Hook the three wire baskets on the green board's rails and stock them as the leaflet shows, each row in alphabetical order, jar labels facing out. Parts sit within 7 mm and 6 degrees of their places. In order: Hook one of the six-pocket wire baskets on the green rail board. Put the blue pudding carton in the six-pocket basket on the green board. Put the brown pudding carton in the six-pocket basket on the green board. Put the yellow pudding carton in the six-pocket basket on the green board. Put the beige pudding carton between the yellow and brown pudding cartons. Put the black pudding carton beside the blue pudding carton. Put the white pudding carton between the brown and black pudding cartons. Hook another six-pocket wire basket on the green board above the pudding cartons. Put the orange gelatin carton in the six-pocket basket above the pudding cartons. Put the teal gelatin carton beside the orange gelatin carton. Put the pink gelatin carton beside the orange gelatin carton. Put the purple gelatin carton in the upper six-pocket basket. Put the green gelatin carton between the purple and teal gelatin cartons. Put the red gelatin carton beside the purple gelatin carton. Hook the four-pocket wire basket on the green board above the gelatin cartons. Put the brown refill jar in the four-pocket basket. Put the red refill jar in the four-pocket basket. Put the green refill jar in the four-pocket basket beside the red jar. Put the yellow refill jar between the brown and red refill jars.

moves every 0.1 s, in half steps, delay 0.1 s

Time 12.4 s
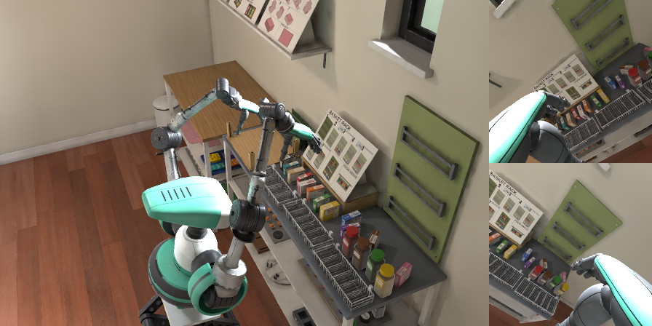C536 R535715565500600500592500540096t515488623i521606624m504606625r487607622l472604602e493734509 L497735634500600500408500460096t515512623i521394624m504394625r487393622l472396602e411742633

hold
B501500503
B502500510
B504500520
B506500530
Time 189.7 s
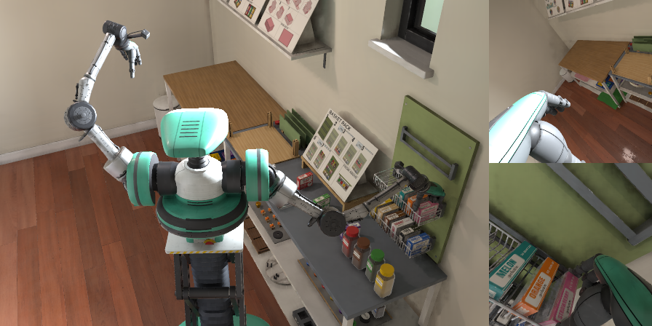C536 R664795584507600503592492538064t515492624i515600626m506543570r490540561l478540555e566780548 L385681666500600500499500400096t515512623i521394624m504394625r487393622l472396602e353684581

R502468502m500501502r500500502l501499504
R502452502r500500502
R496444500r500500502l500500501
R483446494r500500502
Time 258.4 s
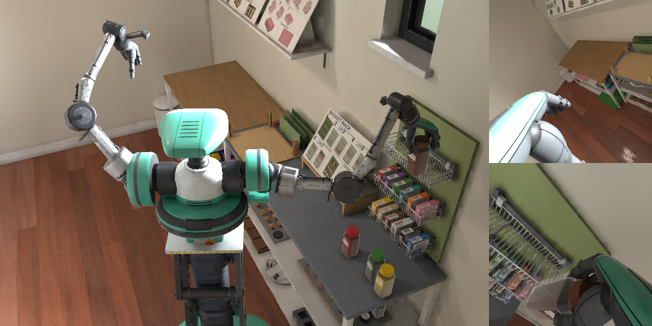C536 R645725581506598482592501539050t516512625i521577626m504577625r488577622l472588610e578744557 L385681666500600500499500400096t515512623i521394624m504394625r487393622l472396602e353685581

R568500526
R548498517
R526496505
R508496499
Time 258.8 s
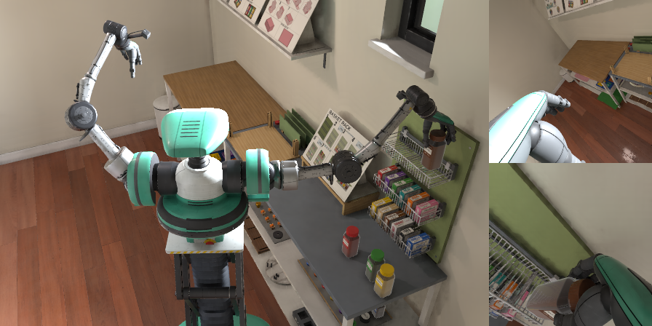C536 R659724588506598482592501539050t516512625i521577626m504577625r488577622l472588610e579736572 L385681666500600500499500400096t515512623i521394624m504394625r487393622l472396602e354685581

hold
hold
hold
R500498498
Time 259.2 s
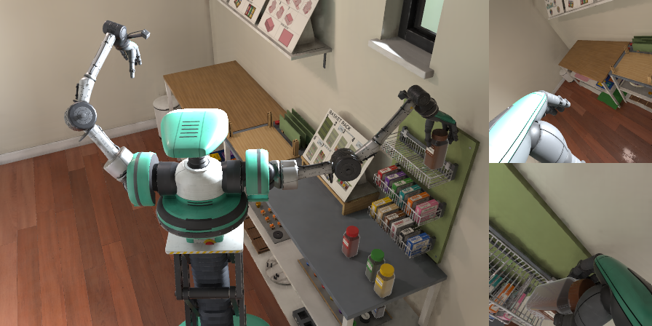C536 R660724588508598482592500538050t516512625i521577626m504577625r488577622l472588610e578736572 L385681666500600500499500400096t515512623i521394624m504394625r487393622l472396602e354685581

R506500501500500500500
R516504504500496504500
R520514504502496504500
R514528504502496502500
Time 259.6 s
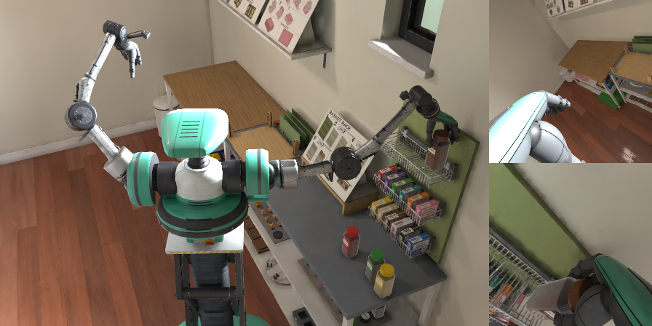C536 R662725588507598482592501539050t516512625i521577626m504577625r488577622l472588610e578734574 L385681666500600500499500400096t515512623i521394624m504394625r487393622l472396602e354685581

R506540499500498502500
R502546498
R498544498e504542464 Le500500498
R496538498
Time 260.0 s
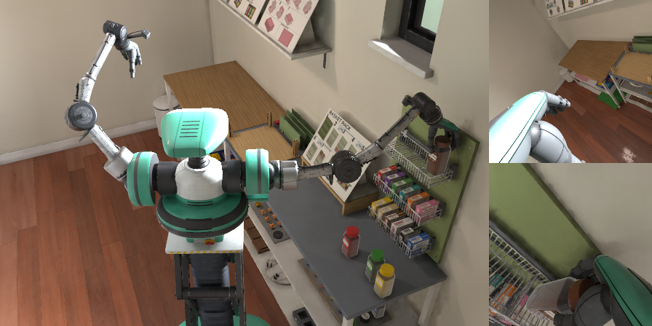C536 R664733589506598482591502541050t516512625i521577626m504577625r488577622l472588610e579738570 L385681666500600500499500400096t515512623i521394624m504394625r487393622l472396602e354685581

R498530502
R498522502
R498512502
R498504500
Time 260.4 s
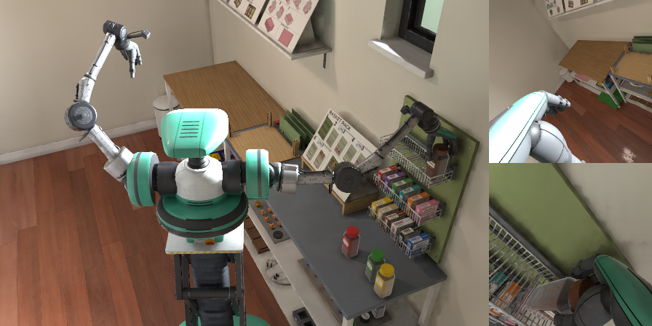C536 R664740589505598482591502541050t516512625i521577626m504577625r488577622l472588610e579744565 L385681666500600500499500400096t515512623i521394624m504394625r487393622l472396602e354684581

hold
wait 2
R500504500t500515498i500491498m500496499r500498500
Rt500501500i500500501m500499500r500500501l500501500
Rt500499500i500501500m500501500r500501500
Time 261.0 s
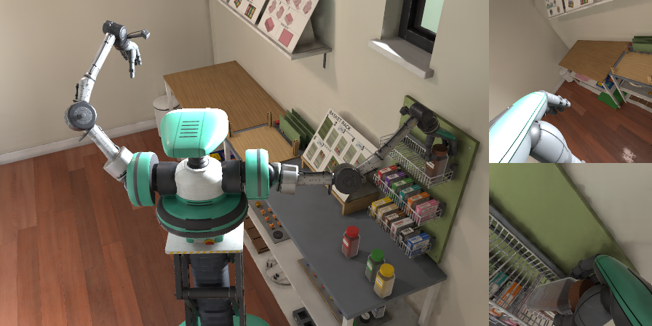C536 R664741589506598482591502541052t515511624i520578626m504578625r487577622l472588610e579745564 L385681666500600500499500400096t515512623i521394624m504394625r487393622l472396602e354684581

Rt500499500i500502500m500502500r500502500l500502499
Rt500499500i500502500m500502500r500503499l500502499
Rt500498500i500503500m500503500r500503500l500503499
Rt500493500i500508500m500508500r500509500l500508497
Rt500495500l500506498
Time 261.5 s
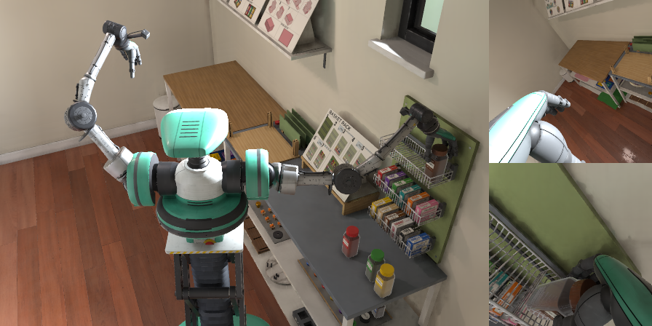C536 R664741589505598482591502541057t515509624i521581626m504580625r487580621l472591609e579745564 L385681666500600500499500400096t515512623i521394624m504394625r487393622l472396602e354685581

Rt500498500l500503499
Rt500501500l500499500
R500490500l500498501
R500474500t500501500l500498501
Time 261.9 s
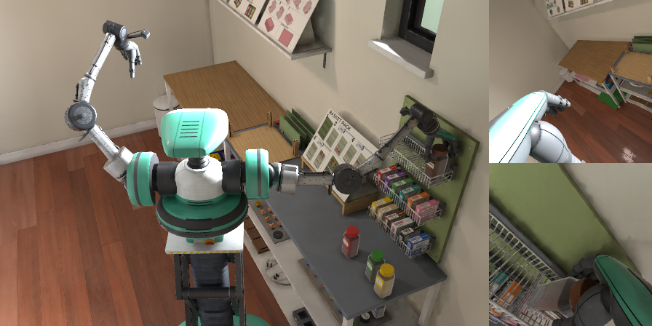C536 R664741589505598482591502541068t515505625i521588626m504587625r487588622l472595607e579745564 L385681666500600500499500400096t515512623i521394624m504394625r487393622l472396602e354684581

R502452500l500497501
R500432500l500496502
R496420504l500497501
R494418503
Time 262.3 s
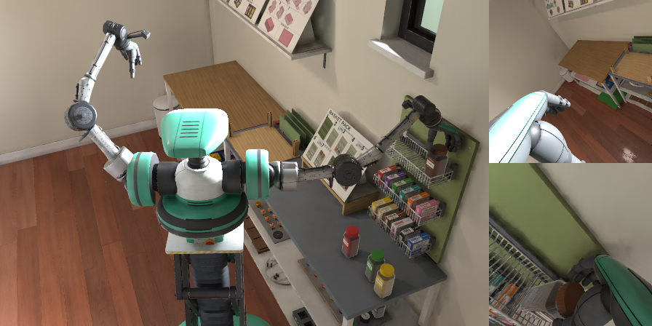C536 R664732588505598483591502541067t515505625i521588626m504587625r487588622l472592608e579737571 L385681666500600500499500400096t515512623i521394624m504394625r487393622l472396602e354684581

R480426496
R462442484
R446470476500500498500
R434500477504500498500
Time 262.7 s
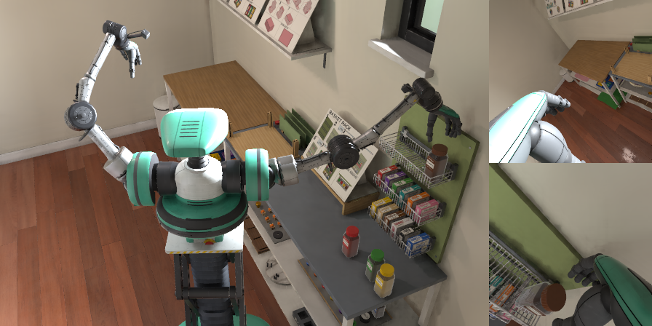C536 R660717587506598483591502541067t515505625i521588626m504587625r487588622l472590609e576725576 L385681666500600500499500400096t515512623i521394624m504394625r487393622l472396602e354684581

R438518483
R458522493
R477524504
R483524506502500504500e500524466 Le500500498
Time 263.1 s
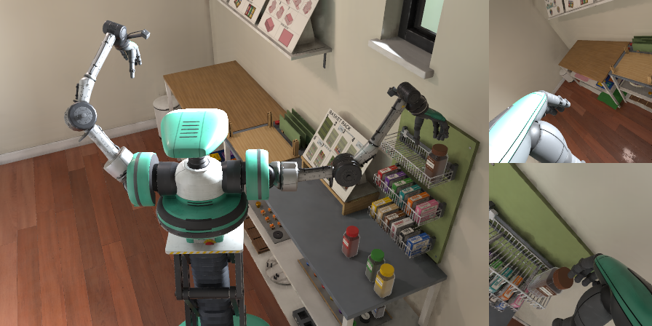C536 R648719584507599484591500541067t515505625i521588626m504587625r487588622l472590609e579739568 L385681665500600500499500400096t515512623i521394624m504394625r487393622l472396602e354684581

R482518502502500502500e495516455
R480512498502500500500e496516459
R482512496e498518468
R484518498504500500500e495520475
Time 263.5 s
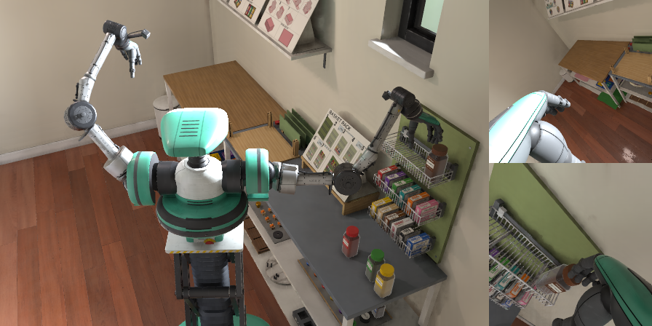C536 R645723585507599485591500541067t515505625i521588626m504587625r487588622l472590609e578744561 L385681666500600500499500400096t515512623i521394624m504394625r487393622l472396602e354684581

R482520502
R469540509504500500500
R454570515504500498500
R446588518506500499500
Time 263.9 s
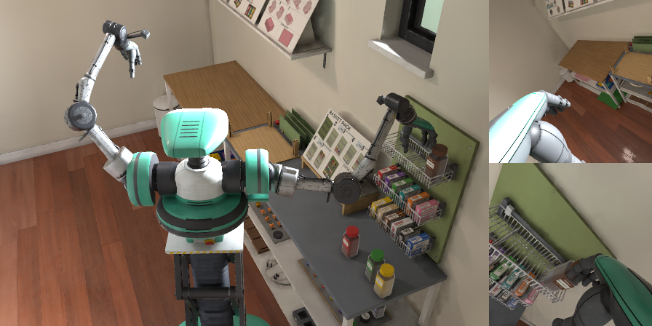C536 R640728585507599487591499541067t515505625i521588626m504587625r487588622l472590609e577750554 L385681666500600500499500400096t515512623i521394624m504394625r487393622l472396602e354684581

R446592518508498501500e464572440
R445594520508498501500
R447594522506498501500
R449594523506500501500
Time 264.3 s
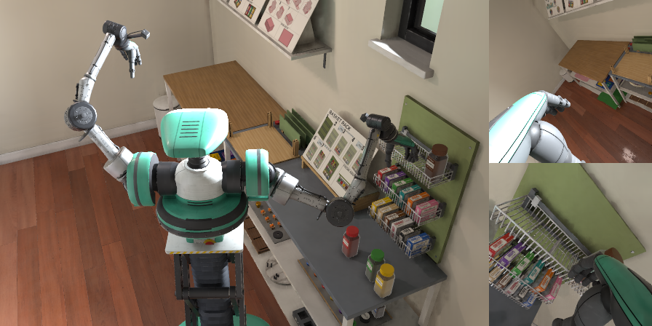C536 R628748589509599491591496541067t515505625i521588626m504587625r487588622l472590609e570765541 L385681666500600500499500400096t515512623i521394624m504394625r487393622l472396602e354684581

R451596523508500501500
R453598521508498501500e443560466
R458598519506498501500e439552465
R460598518506500499500e437550469
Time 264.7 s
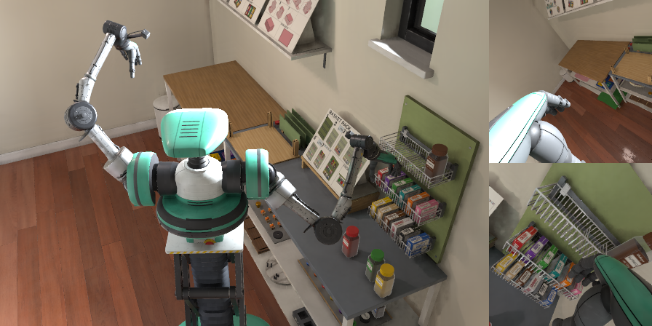C536 R618769595509599496591493542067t515505625i521588626m504587625r487588622l472590609e559779533 L385681666500600500499500400096t515512623i521394624m504394625r487393622l472396602e354684581

R462600518508500499500e433548472
R466602516e432544474
R468602515506498499500e430538478
R469602511506498499500e424534479
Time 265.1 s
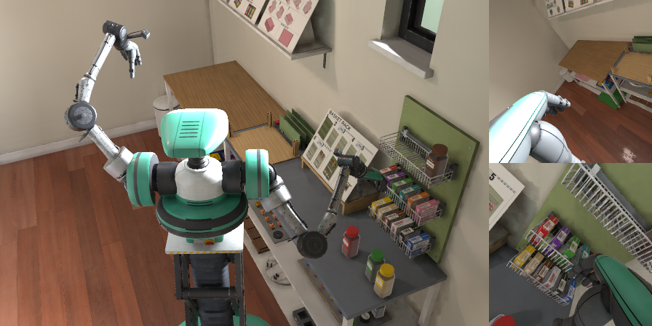C536 R610790599510599500591491541067t515505625i521588626m504587625r487588622l472590609e545789527 L385681666500600500499500400096t515512623i521394624m504394625r487393622l472396602e354684581

R469604507506500499500e424532481
R469602505506500499500e423526485
R468604500506500499500e423522487
R474598499
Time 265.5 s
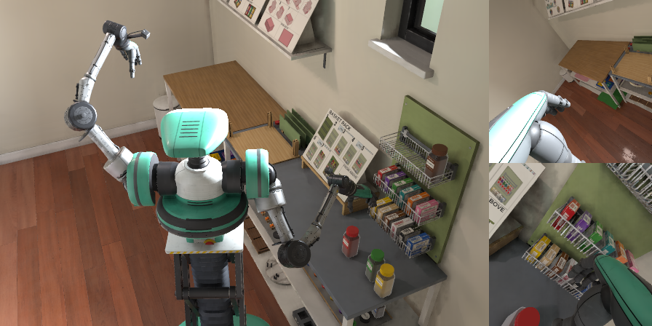C536 R603813601511599504590488541067t515505625i521588626m504587625r487588622l472590609e529796523 L385681666500600500499500400096t515512623i521394624m504394625r487393622l472396602e354684581

R482594498
R492578499
R496558500
R500534500
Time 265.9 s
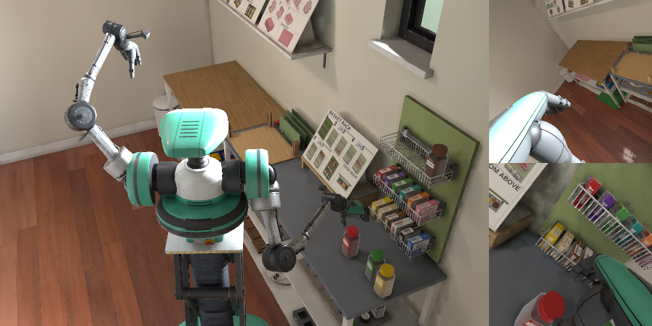C536 R599832601512599506590487541067t515505625i521588626m504587625r487588622l472590609e517799523 L385681666500600500499500400096t515512623i521394624m504394625r487393622l472396602e354684581

hold
R500500498
hold
hold
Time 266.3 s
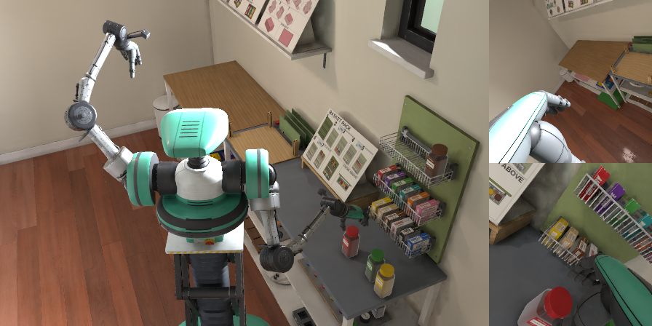C536 R599836601512599506590487541067t515505625i521588626m504587625r487588622l472590609e516800523 L385681666500600500499500400096t515512623i521394624m504394625r487393622l472396602e354684581

hold
R500516500t500496500i500505500m500505501r500505500l500504499
R500534500500498500500
R502546502m500504500
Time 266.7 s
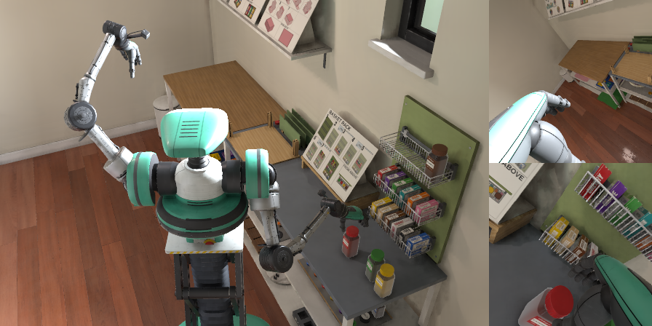C536 R599839601511599506590487541072t515503625i521591626m504590626r487591622l472592608e515800523 L385681666500600500499500400096t515512623i521394624m504394625r487393622l472396602e354684581

R502548502
R500548502502500500500e502498498
R500544502e511490489
R500534500e509494493
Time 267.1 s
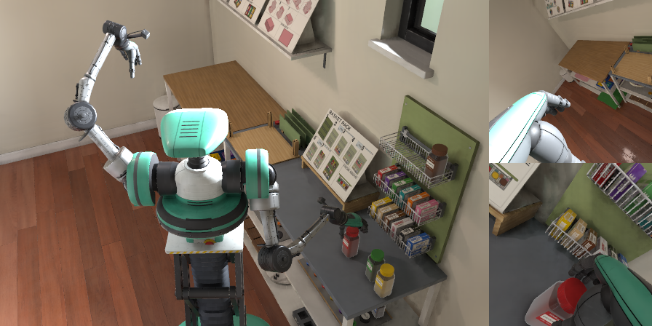C536 R599849601511599507590487542076t515502625i521593626m504593625r487593622l472594607e514801524 L385681666500600500499500400096t515512623i521394624m504394625r487393622l472396602e354684581

R500526500
R500514500
hold
hold
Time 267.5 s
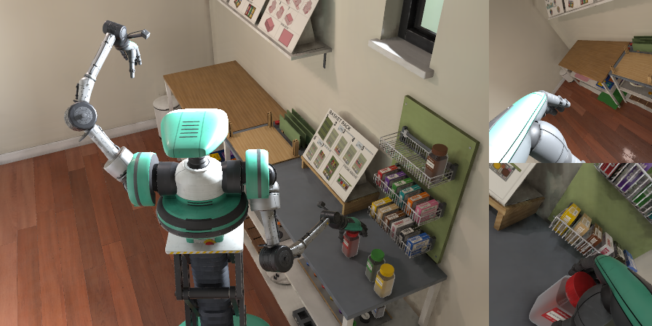C536 R599854602511599507590487542076t515502625i521593626m504593625r487593622l472594607e516801524 L385681666500600500499500400096t515512623i521394624m504394625r487393622l472396602e354684581

Rt500502500i500499500m500497500r500497500l500493502
Rt500504500i500497500m500495500r500495500l500491502
Rt500504500m500495500r500495500l500492501
Rt500504500i500497500m500495500r500495500l500495500
Rt500504500i500497500m500495500r500495500l500496500
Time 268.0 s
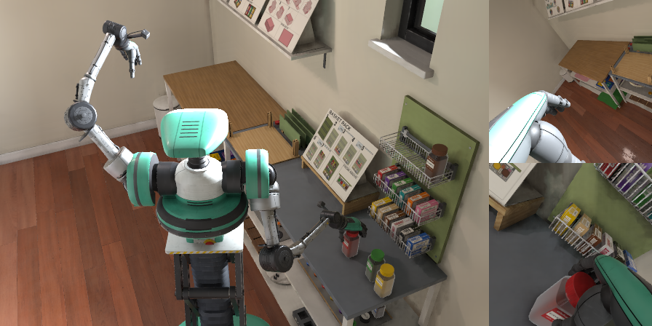C536 R599853602511599507590487542069t515505625i521590626m504588625r487588622l472585609e516801524 L385681666500600500499500400096t515512623i521394624m504394625r487393622l472396602e354684581

Rt500504500i500497500m500495500r500495500l500495500
Rt500504500i500497500m500495500r500495500l500495500
Rt500504500i501497500m500495500r500495500l500496500
Rt500504500i501497500m500495500r500495500l500495500
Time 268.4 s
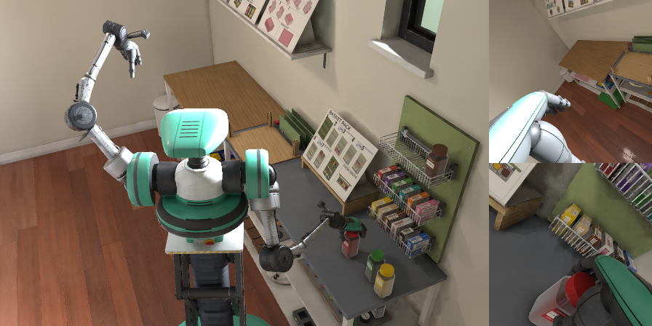C536 R599853602511599507590487542060t515509625i520587626m504582625r487582622l472579609e516801524 L385681666500600500499500400096t515512623i521394624m504394625r487393622l472396602e354684581

Rt500504500i500497500m500501500r500495500l500495500
Rt500499500i500496500r500501500l500495500
Ri500496500l500495500
Ri500496500l500495500
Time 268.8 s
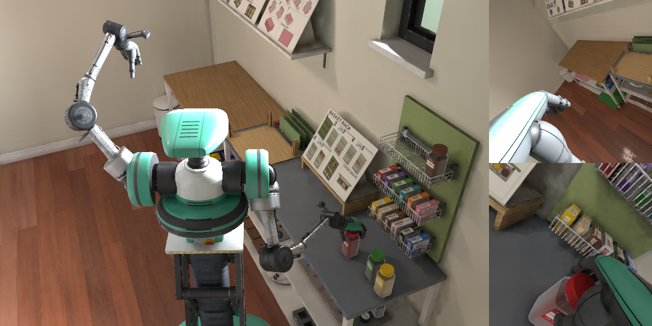C536 R599853602511599507590487542056t515511625i521583626m504581625r487580622l472573609e516801524 L385681666500600500499500400096t515512623i521394624m504394625r487393622l472396602e354684581

Ri500499500l500495500
Rt500511499i500495499m500497499r500498500l501509500
Rt501523497i500490499m500494499r500497500
Rt502530494i499485498m500492499r500496499
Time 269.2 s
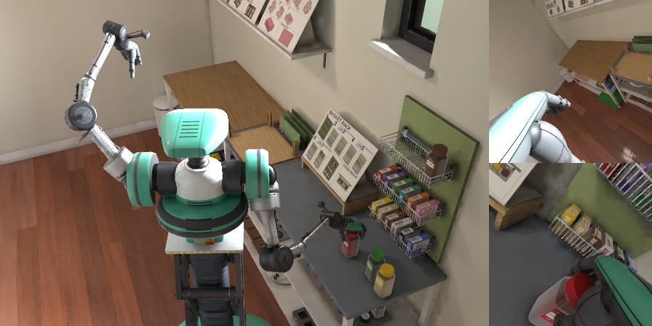C536 R599853602511599507590487542054t515511624i521580626m504581625r487581622l472570610e516801524 L385681666500600500499500400096t515512623i521394624m504394625r487393622l472396602e354684581

Rr501495499
R500496500t502529494i499482497m501490499l500498500
R500480500m501490498
R502458502i500482497
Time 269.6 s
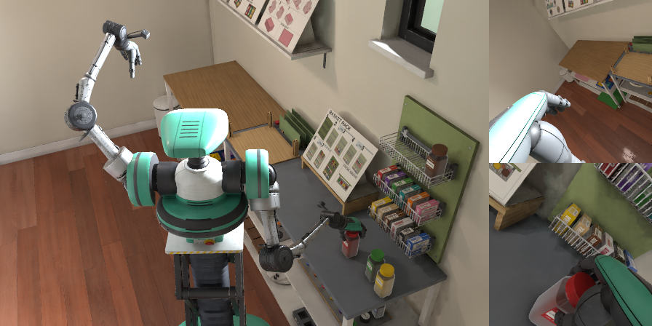C536 R599853601511599507590487542051t516514624i521580626m504580625r488580621l473578609e516801524 L385681666500600500499500400096t515512623i521394624m504394625r487393622l472396602e354684581

R504432502t501530493
R508412503
R515398506
R523394507e553478494
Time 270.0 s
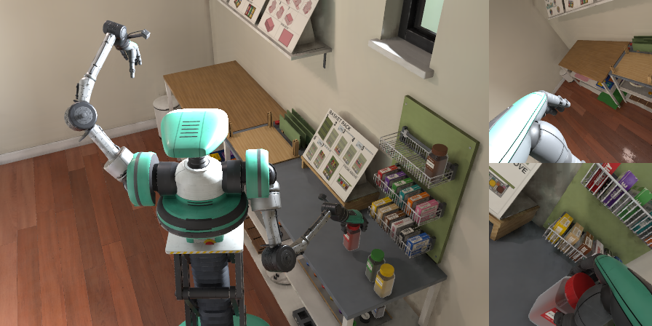C536 R600841602511599507590487542051t516514624i521579625m504579625r488579621l473576609e518798522 L385681666500600500499500400096t515512623i521394624m504394625r487393622l472396602e354684581

R523390509e557476498
R519388508e556478502
R515388506e556478506
R514388504e559478511
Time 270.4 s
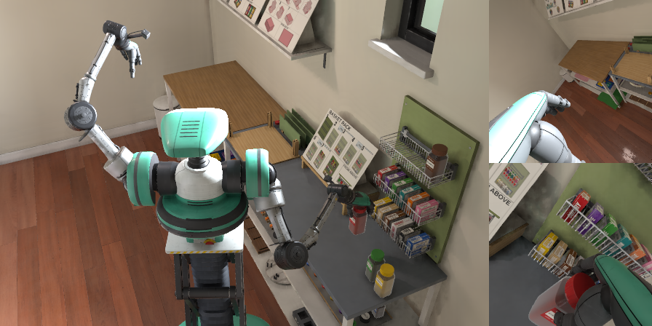C536 R605818603511599507590487542051t516514624i521579625m504579625r488579621l473576609e530794521 L385681666500600500499500400096t515512623i521394624m504394625r487393622l472396602e354684581

R513386506e562476517
R515388508e568474524
R517388508500502500500e571470528
R519390508e573466534
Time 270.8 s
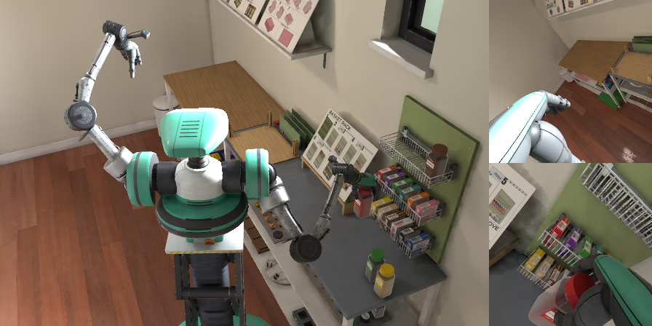C536 R608794604511599507590487542051t516514624i521579625m504579625r488579621l473576609e543789525 L385681666500600500499500400096t515512623i521394624m504394625r487393622l472396602e354684581

R519388510t500530493r500496500e572460538
R519388512e570452542
R519388512
R521390512500502498500
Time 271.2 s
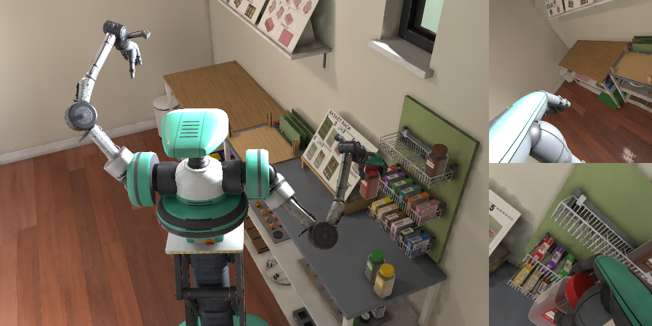C536 R612771606511599507590487541051t516514624i521579625m504579625r488579622l473576609e558780533 L385681666500600500499500400096t515512623i521394624m504394625r487393622l472396602e354684581

R525392513
R528392515
R532392518498502500500
R536396518
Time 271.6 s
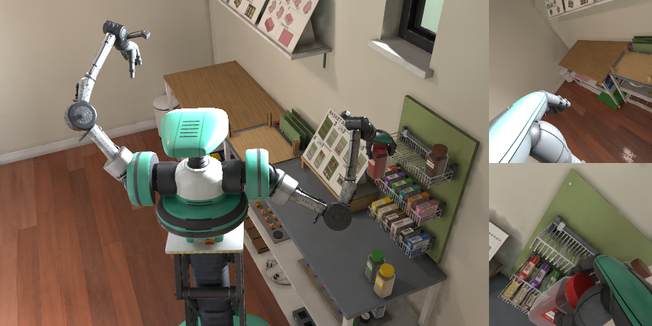C536 R617747608512599507591487540051t516514624i521579625m504579625r487579622l473576609e570768544 L385681666500600500499500400096t515512623i521394624m504394625r487393622l472396602e354684581

R544400521500502498500
R551408526500502498500
R559426529
R563450529
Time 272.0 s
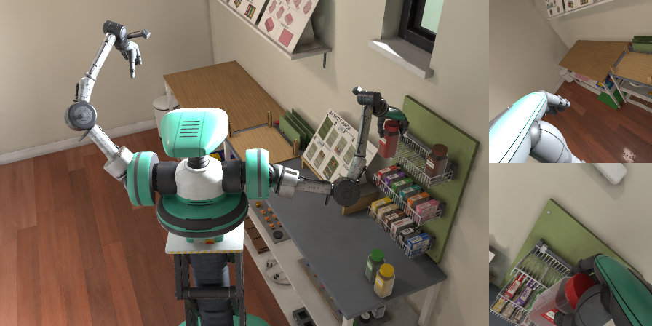C536 R627726613511599506591488539051t516514624i521579625m504579625r487579622l473576609e578751559 L385681666500600500499500400096t515512623i521394624m504394625r487393622l472396602e354684581

R567480528500502496500
R567504528
R558518523
R543522515
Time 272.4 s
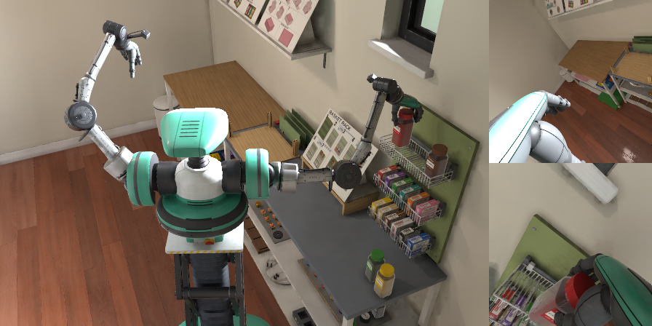C536 R640720619511599506591487539051t516514624i521579625m504579625r487579622l473576609e579742568 L385681666500600500499500400096t515512623i521394624m504394625r487393622l472396602e354684581

R523514507t499530493
hold
hold
hold
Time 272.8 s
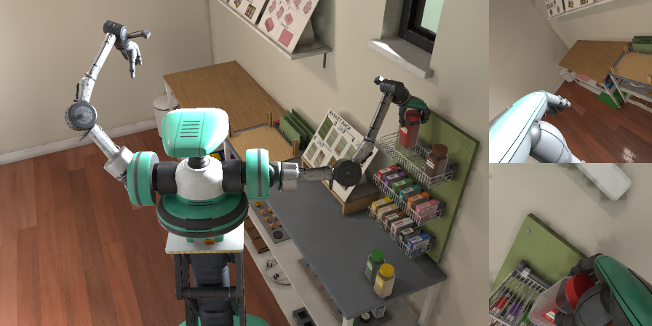C536 R646724622512599506591487539051t515514624i521579625m504579625r487579622l473576609e579742569 L385681666500600500499500400096t515512623i521394624m504394625r487393622l472396602e354684581

hold
hold
R510506503498500500500
R517512506498500502500
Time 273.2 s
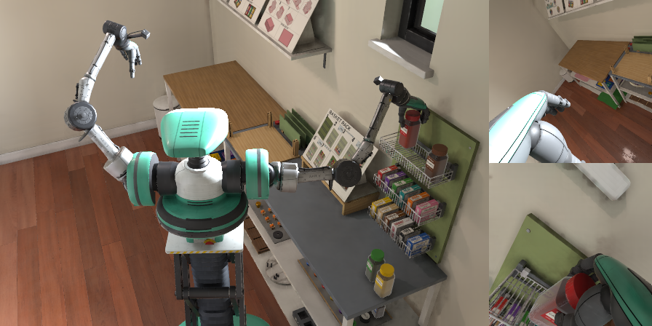C536 R646724622512599506591486538051t515514624i521579625m504579625r487579622l473576609e579742569 L385681666500600500499500400096t515512623i521394624m504394625r487393622l472396602e354684581

R513524506
R506536503500498500500
R502544498
R500542498
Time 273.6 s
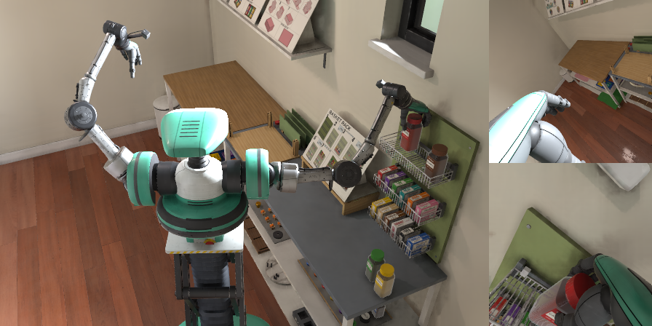C536 R649729623512599505591487539051t515514624i521579625m504579625r487579622l473576609e579743568 L385681666500600500499500400096t515512623i521394624m504394625r487393622l472396602e354684581

R498538498
R498532500
R498524500
R498518500
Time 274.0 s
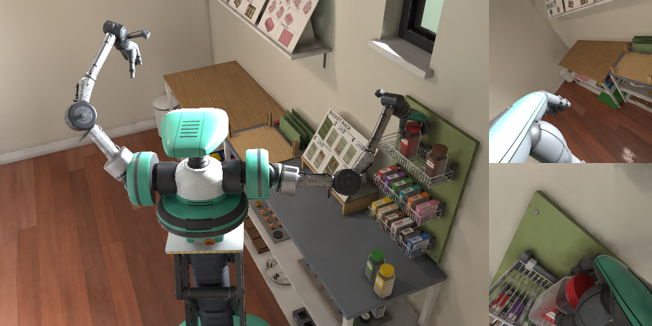C536 R649738622512599505591487539051t515514624i521579625m504579625r487579622l473576609e579749563 L385681666500600500499500400096t515512623i521394624m504394625r487393622l472396602e354684581

R498510500
hold
Rt502530493i500483497m500491498
hold
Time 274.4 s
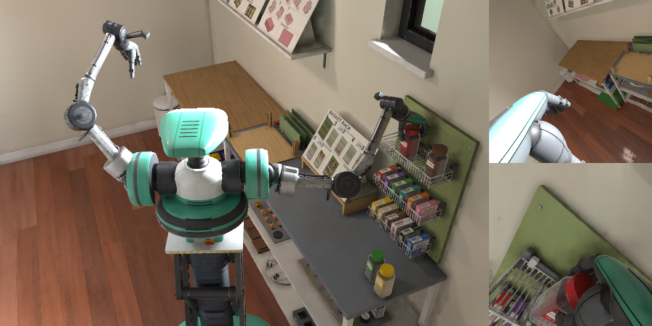C536 R649740623512599505591487539051t514514624i521579625m504579625r487580622l473576609e578750562 L385681666500600500499500400096t515512623i521394624m504394625r487393622l472396602e354684581

Rt501523496i500487499m500493499r500497499
Rt500508500i500496500m500498500r500499500
Rt500499500i500501500m500501500r500501500l500501500
Rt500499500i500501500m500501500r500501500l500502500
Rt500499500i500502500m500502500r500502500l500503500
Rt500498500i500502500m500502500r500503500l500503500
Rt500494500i499505500m500505500r500506500l500507500
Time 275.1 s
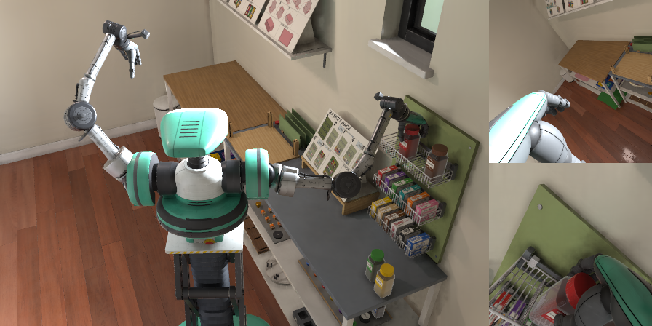C536 R649740623512599505591487539055t515511625i522581626m504581625r487581622l473578609e578750562 L385681666500600500499500400096t515512623i521394624m504394625r487393622l472396602e354684581

R500500500t500490499i499510500m500510500r500510500l500513499
Rt500492500i500507500m500508500r500507500l500512498
Rt500497500m500504500
R500496500
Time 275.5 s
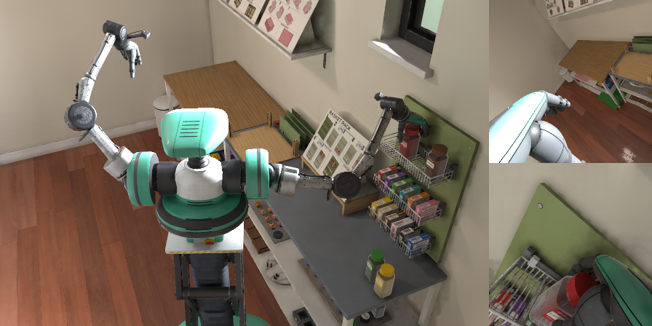C536 R649741623512599505591487539073t515502624i521590626m504590625r487591622l472592608e578750562 L385681666500600500499500400096t515512623i521394624m504394625r487393622l472396602e354684581

R500482500
R500464500
R500444500l499503499
R498430502
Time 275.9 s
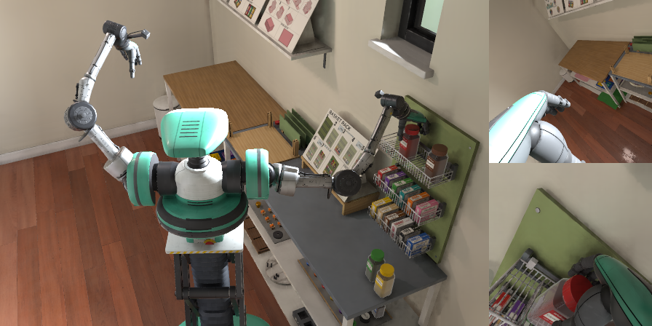C536 R649737622511599505591487540073t515502624i521590626m504591625r487591622l473590609e579748564 L385681666500600500499500400096t515512623i521394624m504394625r487393622l472396602e354684581

R494428501
R488436497
R469454487
R448474476
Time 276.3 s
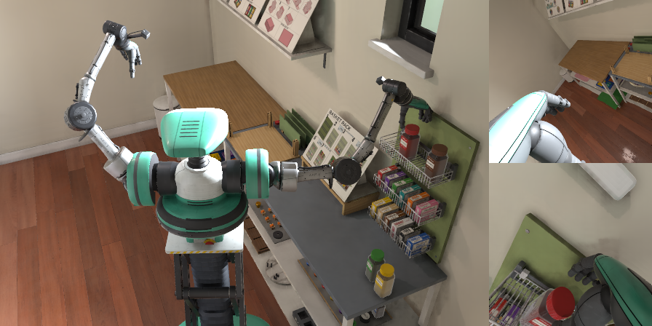C536 R648723622511599505591487539073t515502624i521590626m504591625r487591622l473591608e579740571 L385681666500600500499500400096t515512623i521394624m504394625r487393622l472396602e354684581

R440496459500502500500
R438516447
R445542435500504502500
R456560427
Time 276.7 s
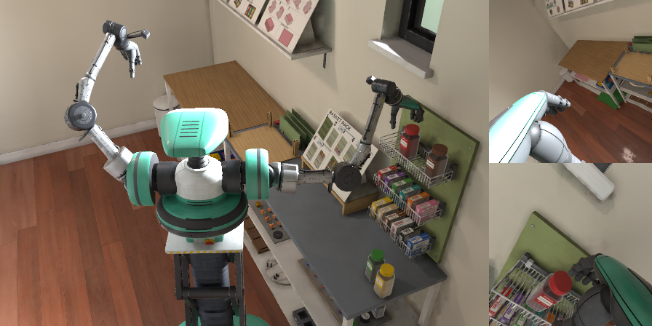C536 R636721615512599505591486539073t515502624i521590626m504591625r487591622l473591608e579746566 L385681666500600500499500400096t515512623i521394624m504394625r487393622l472396602e354684581

R466572424500502502500e479576437
R474576425500502502500e471576436
R476578425498504502500e464574440
R478580425e455568433
